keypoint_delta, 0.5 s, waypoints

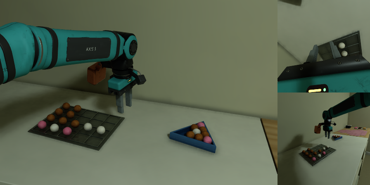R -29 456 860, 7 99 7, -53 10 -84, 39. Camera 558, 2 42 91, 100 -5 0

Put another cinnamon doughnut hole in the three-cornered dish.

R313540495523491512510503524
